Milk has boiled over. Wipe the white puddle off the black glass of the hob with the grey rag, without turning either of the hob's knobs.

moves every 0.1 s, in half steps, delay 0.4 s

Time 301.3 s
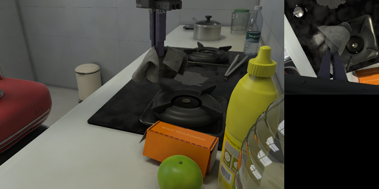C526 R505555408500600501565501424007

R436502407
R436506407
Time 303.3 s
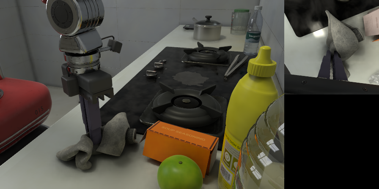C526 R470588356500600500565500424007

R500498500500500500540
R500496500500500500540
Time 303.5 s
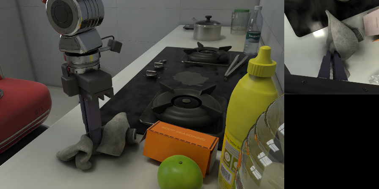C526 R470588356500600500565500424007

R500488500500500500540
R499474502
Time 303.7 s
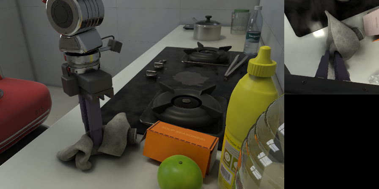C526 R470588356500600500565500424018

R500452500
R500430500
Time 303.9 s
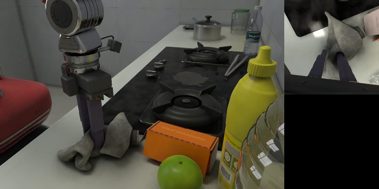C526 R469588356500600500565500424036

R500412500
R500404500
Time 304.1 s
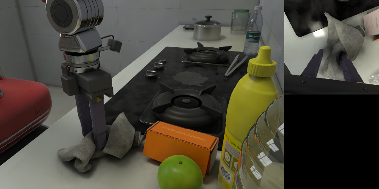C526 R469588356500600500565500424054

R498406499
R498418499
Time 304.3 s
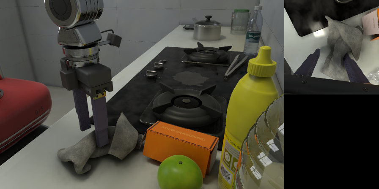C526 R469582356500600500565500424076

R499440502500502500500
R500462500
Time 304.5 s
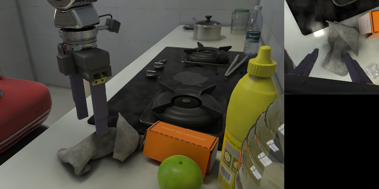C526 R470575356500600500565500424076

R500482500500500500500
hold
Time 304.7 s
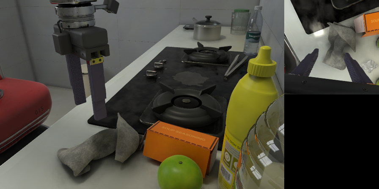C526 R470566356500600500565500424076

hold
hold
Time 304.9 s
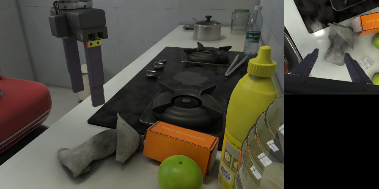C526 R469559356500600500565500424076

hold
hold
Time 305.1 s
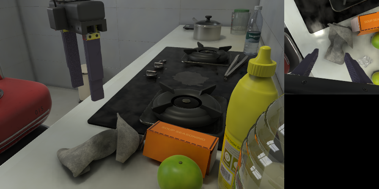C526 R469557356501600500565500424076

hold
hold
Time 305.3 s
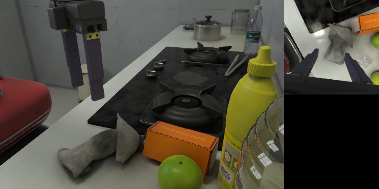C526 R470557356500600500565500424076

hold
hold
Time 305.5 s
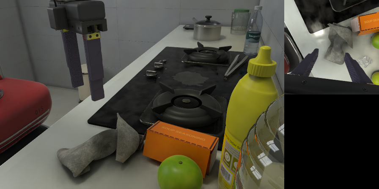C526 R470557356500600500565500424076

hold
hold
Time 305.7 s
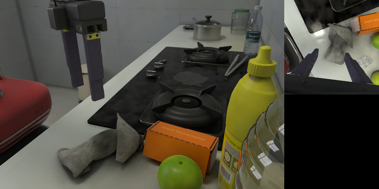C526 R470557356500600500565500424076

hold
hold
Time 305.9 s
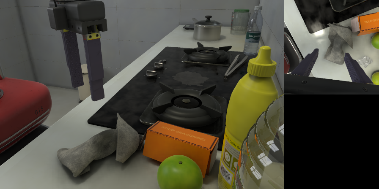C526 R470557356500600500565500424076

hold
hold
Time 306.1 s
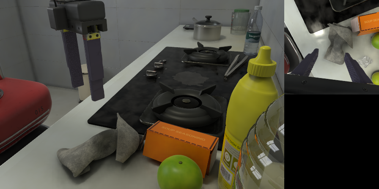C526 R470557356500600500565500424076

hold
hold
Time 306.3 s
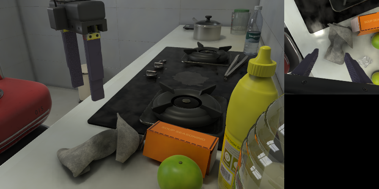C526 R470557356500600500565500424076

hold
hold
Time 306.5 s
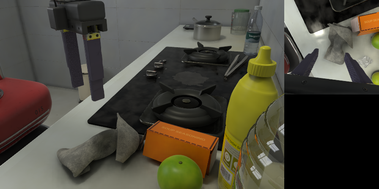C526 R470557356500600500565500424076

done
